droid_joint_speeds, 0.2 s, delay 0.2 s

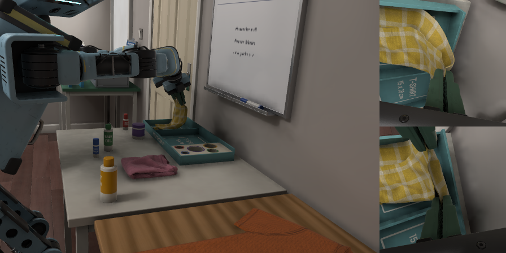R joints 119 -4 -96 42 80 -63 -30, 726 29 933, 45 13 -88, 88 -20 42, 3. L joints 112 18 -76 50 -91 65 -80, 741 114 940, 34 -40 -85, 87 -21 45, 2. Torso joints 392. Base. Camera -164 -1257 1248, 57 78 -26, 82 -57 7

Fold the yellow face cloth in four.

[-0.05, -0.03, -0.02, -0.08, -0.06, 0.09, -0.01, 0.95, -0.04, -0.06, 0.02, -0.13, 0.01, -0.09, -0.13, 1.00, 0.000, 0.000, 0.000, 0.00]
